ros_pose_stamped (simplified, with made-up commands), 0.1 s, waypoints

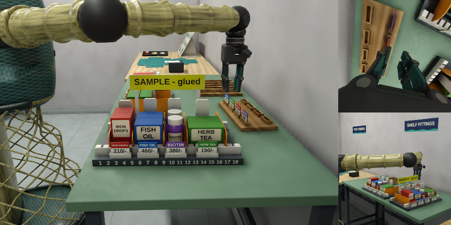R 792 -539 131, -1 1 -100, -96 27 1, 28. Base. Camera 222 -1395 384, 33 88 -33, 93 -36 -1
pose: {position: {x: 0.7916, y: -0.5386, z: 0.1312}, orientation: {x: 0.603, y: -0.797, z: -0.007, w: 0.003}}
gripper: {position: 0.0284}
base: {forward: 0.0000, left: 0.0000, turn_left: 0.000}

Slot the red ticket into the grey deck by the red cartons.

pose: {position: {x: 0.8175, y: -0.5549, z: 0.0992}, orientation: {x: 0.604, y: -0.797, z: 0.001, w: 0.001}}
